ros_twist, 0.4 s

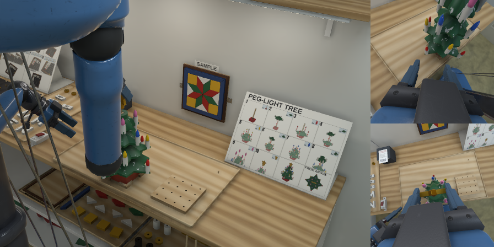R 456 -41 357, 58 -11 -81, -19 -98 0, 63. L 407 141 198, 36 -62 -70, -86 -50 0, 62. Base. Camera -604 -678 989, 80 30 -52, 37 -93 4

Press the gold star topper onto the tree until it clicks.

right_twist: {linear: {x: -0.001, y: -0.003, z: -0.011}, angular: {x: 0.00, y: 0.00, z: 0.00}}
right_gripper: {position: 0.053}
left_twist: {linear: {x: 0.000, y: 0.000, z: 0.000}, angular: {x: 0.00, y: 0.00, z: 0.00}}
left_gripper: {position: 0.062}
cmd_vel: {linear: {x: 0.000, y: 0.000}, angular: {z: 0.000}}
